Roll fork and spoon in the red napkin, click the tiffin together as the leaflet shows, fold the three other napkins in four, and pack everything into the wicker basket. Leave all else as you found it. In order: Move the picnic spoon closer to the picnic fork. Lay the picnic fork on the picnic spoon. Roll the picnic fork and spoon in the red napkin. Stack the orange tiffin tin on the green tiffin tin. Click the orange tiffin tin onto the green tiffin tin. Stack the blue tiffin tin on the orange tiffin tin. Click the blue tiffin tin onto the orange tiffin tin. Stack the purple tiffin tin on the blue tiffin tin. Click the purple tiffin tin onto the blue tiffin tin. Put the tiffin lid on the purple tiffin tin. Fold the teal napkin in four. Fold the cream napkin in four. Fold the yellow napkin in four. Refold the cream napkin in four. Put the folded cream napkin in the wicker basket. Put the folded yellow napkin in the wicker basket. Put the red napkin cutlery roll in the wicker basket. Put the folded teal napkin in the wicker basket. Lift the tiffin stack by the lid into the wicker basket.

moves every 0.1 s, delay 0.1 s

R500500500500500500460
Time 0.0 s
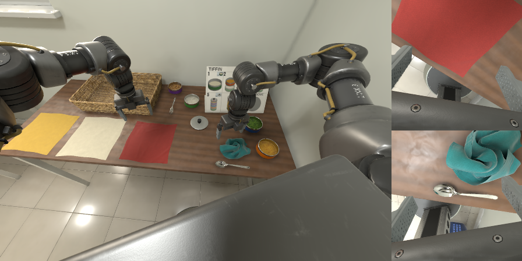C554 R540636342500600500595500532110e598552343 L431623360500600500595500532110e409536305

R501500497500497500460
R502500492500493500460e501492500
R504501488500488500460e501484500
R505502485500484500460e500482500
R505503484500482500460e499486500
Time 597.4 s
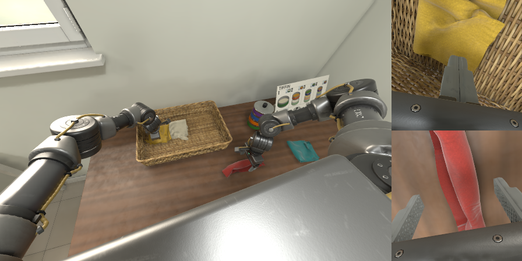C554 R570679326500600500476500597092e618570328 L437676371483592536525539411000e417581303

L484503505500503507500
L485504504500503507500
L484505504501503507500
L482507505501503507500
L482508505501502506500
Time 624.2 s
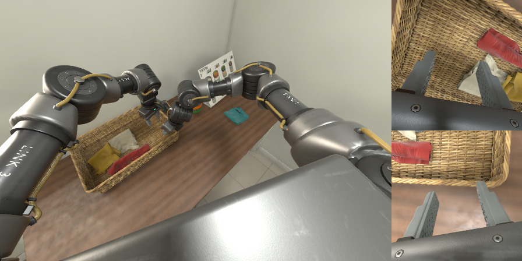C554 R463643356459587527555500584050e551568350 L442644370489599507445500416054e432551310

B483502417
B482502416
B481502417
L500499499 B482502417
B482502418
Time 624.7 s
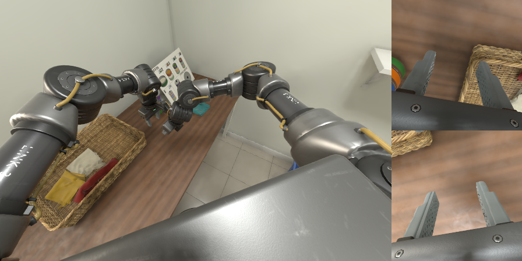C554 R463643356459587527555500584050e555568347 L442644370489599507445500416054e435551311

B482502419
B483502420
B484502423
B484502426
B485502429
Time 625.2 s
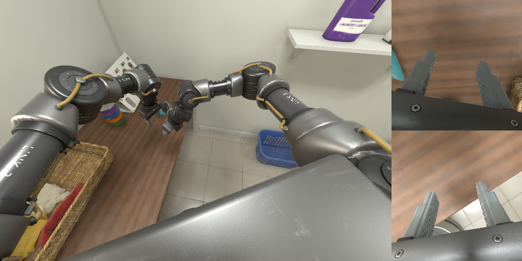C554 R463643356458587527555500584050e550568349 L442644370489599507445500416054e432551310

B485501432
B486501436
L499500499 B487501441
B489501444
B490501450
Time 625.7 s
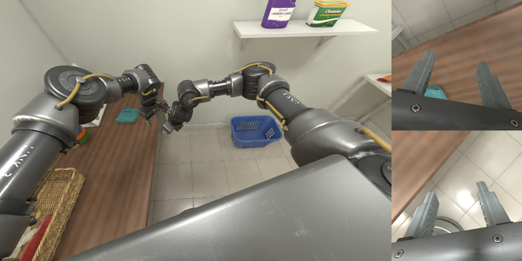C554 R463643356458587527555500584050e550568350 L442644370489599507445500416054e432551310

L499500500 B491501456
B492501462
R498500499 B493501468
L498500499 B495501474
B496501481
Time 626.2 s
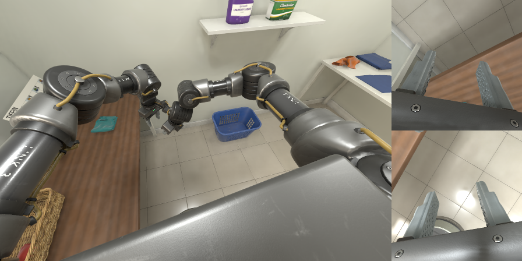C554 R463643356458587527555500584050e550568349 L442644370489599507445500416054e432551310

B497501487
R499500500500499500500 L499500500 B499501493
B503501497
R499500500 B511501499
B521501499
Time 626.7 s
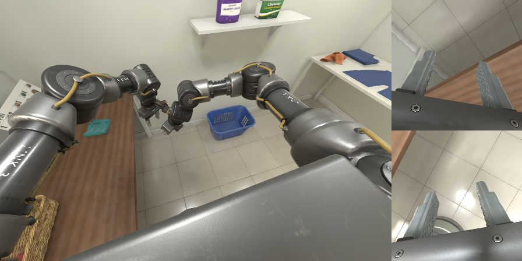C554 R462643356458587527554500584050e550568350 L442644370489599507445500416054e431551311

L498502503500500500500 B530501495
B539500492
B547500492
B553500493
B558499494
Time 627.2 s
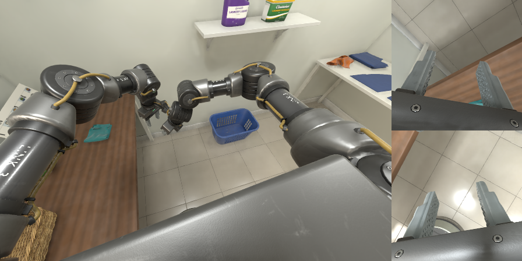C554 R462643356458587527554500584050e550568350 L442644370489599508445500416054e431551310

B560499494
B563499495
B562499496
B562499497
B558499498
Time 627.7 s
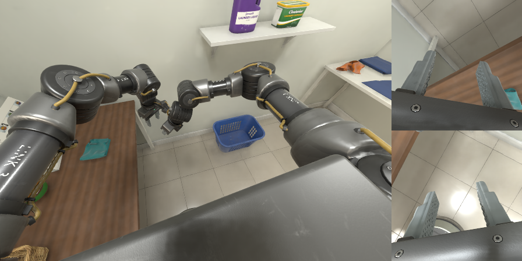C554 R462643356458587527554500584050e551568349 L442644370489599508445500416054e431551310

B555499498
B549499499
B541499500
B533499501
B524499501
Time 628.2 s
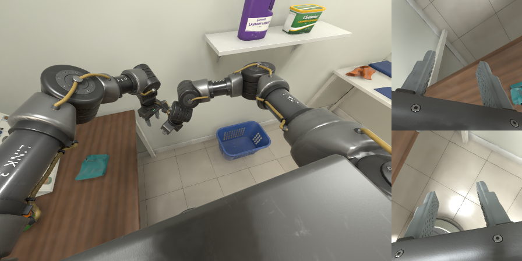C554 R463644356458587526554501584050e551568349 L442644369489599507445500416054e432551309

B515499502
hold
B502499509
B503499519
L499500499 B506499531
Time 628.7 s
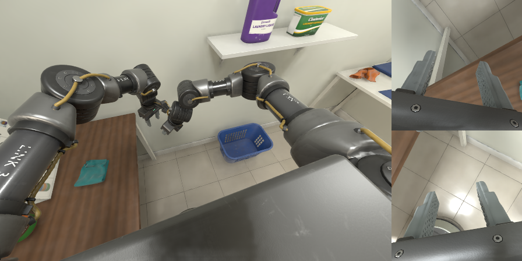C554 R462643356458587526554501584050e550568349 L442644370489599507445500416054e431551310

R497502501 L496502501 B508499542
R496502502 B510499552
B512500560
B514500567
R499499498 L499499498 B514500573
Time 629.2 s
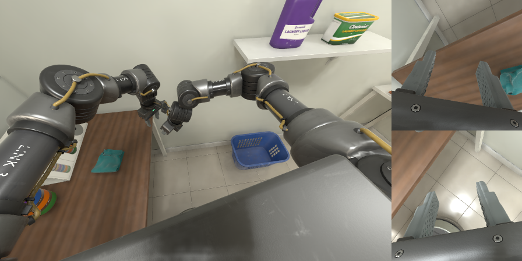C554 R462643356458587526554501584050e546568351 L441644369489599507445500416054e428551308

B515500577
B516500580
L499500500 B516500580
B515500579
B515500576
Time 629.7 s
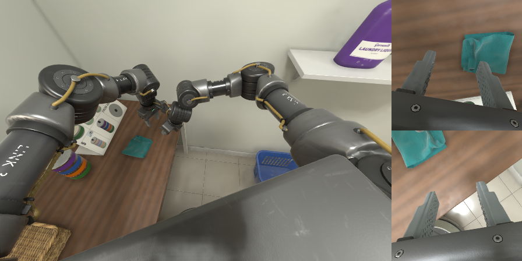C554 R462643356458587526554501584050e550568349 L441644369489599507445500416054e430551310

B514500572
B513500565
B511500555
R501499500 B509500544
L502499500 B507500533
